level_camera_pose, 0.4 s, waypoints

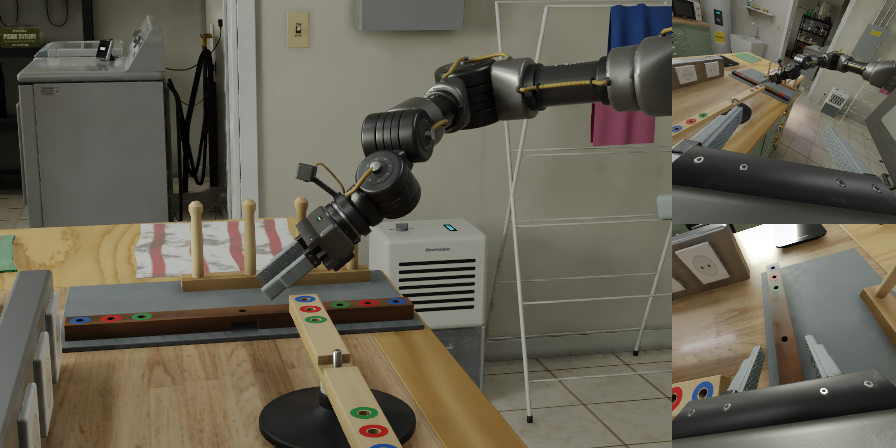R -90 410 1331, -77 62 -14, -19 0 98, 58. L 333 190 870, -52 24 82, 84 -4 54, 110. Camera 1389, 0 24 97, 100 0 0
R478603583423562486481500598058 L583547468448524582584496554110

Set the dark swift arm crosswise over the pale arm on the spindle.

R478613583423562486482500598048 L583547467
